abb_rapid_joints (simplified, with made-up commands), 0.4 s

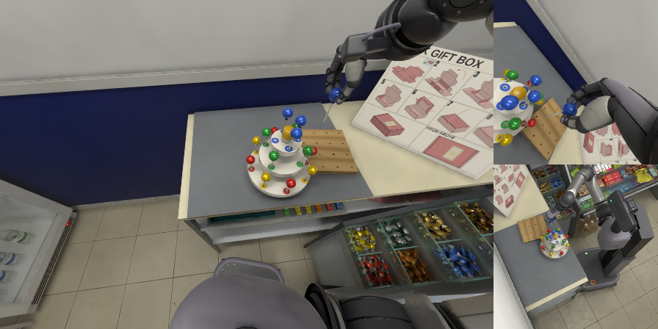R joints 151 51 69 109 -72 -78 40, 438 -111 314, 3 -4 -100, 96 27 2, 19, tips 12 23 104, 20 54 106, 5 55 105, -8 35 47. Torso joints 711. Base. Head 9 56. Camera 120 9 511, 55 9 -83, 16 -99 0
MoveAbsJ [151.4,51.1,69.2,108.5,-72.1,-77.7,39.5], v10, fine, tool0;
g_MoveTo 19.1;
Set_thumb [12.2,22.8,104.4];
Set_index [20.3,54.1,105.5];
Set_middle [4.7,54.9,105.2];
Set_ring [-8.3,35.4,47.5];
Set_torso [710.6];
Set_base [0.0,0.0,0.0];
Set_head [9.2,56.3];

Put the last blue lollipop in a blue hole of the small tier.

MoveAbsJ [150.4,37.4,75.2,103.2,-66.8,-77.5,44.0], v300, fine, tool0;
g_MoveTo 4.2;
Set_thumb [13.3,34.9,101.6];
Set_index [19.0,47.5,103.8];
Set_middle [4.6,49.1,103.1];
Set_ring [-8.3,35.1,47.7];
Set_base [0.0,-0.1,0.0];
